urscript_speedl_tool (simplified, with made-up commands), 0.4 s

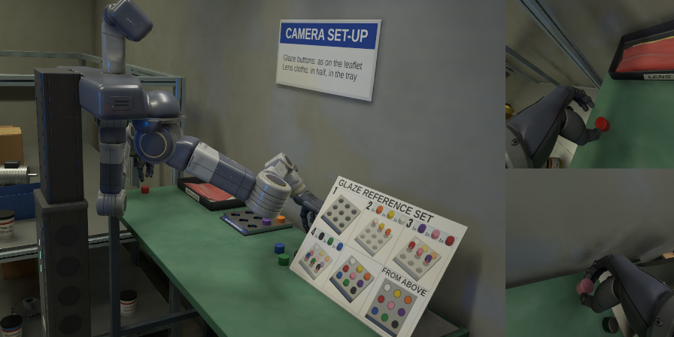R 232 567 1409, 8 100 4, 97 -6 -23, 26, tips 15 25 124, 24 66 125, 6 65 125, -10 41 58, -22 41 53. L -400 557 1862, 7 100 5, -24 6 -97, 43, tips 15 -18 125, 24 -76 126, 6 -76 126, -10 -40 66, -22 -39 60. Base. Camera 627, 2 26 97, 100 -6 0

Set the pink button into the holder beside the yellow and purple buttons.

right: speedl(in_tool([0.093, -0.138, -0.027, 0.00, 0.00, 0.00]), a=5)
right: rq_move(227)
right: set_thumb([0.000, 0.000, 0.000])
right: set_index([0.000, 0.000, 0.000])
right: set_middle([0.000, 0.000, 0.000])
right: set_ring([0.000, 0.000, 0.000])
right: set_little([0.000, 0.000, 0.000])
left: speedl(in_tool([-0.001, -0.001, 0.000, 0.00, 0.00, 0.00]), a=5)
left: rq_move(141)
left: set_thumb([0.000, 0.000, 0.000])
left: set_index([0.000, 0.000, 0.000])
left: set_middle([0.000, 0.000, 0.000])
left: set_ring([0.000, 0.000, 0.000])
left: set_little([0.000, 0.000, 0.000])
set_base([0.000, 0.000, 0.000])
